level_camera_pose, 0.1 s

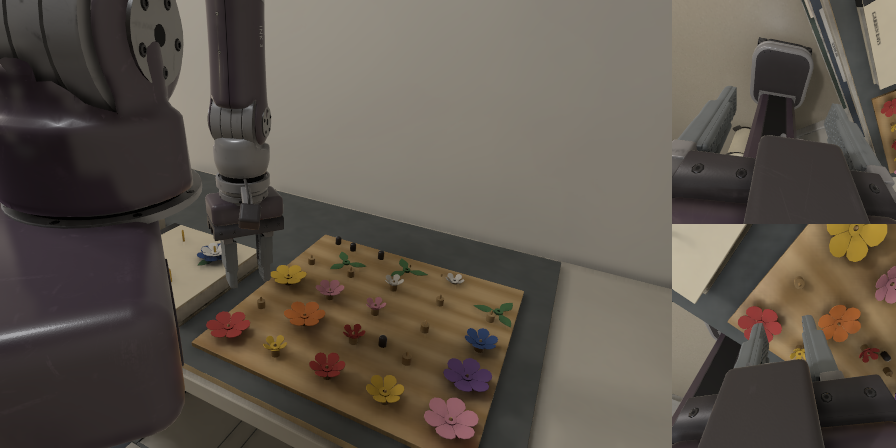R -114 364 565, 0 100 -1, 90 0 43, 37. L -473 193 489, 0 100 0, 92 0 39, 94. Base. Camera 469, 2 44 90, 100 -4 0
R471591391500600499590500543037 L382548372500600500592500539094 B500500500

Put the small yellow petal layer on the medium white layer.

R478594381500600499590501543038
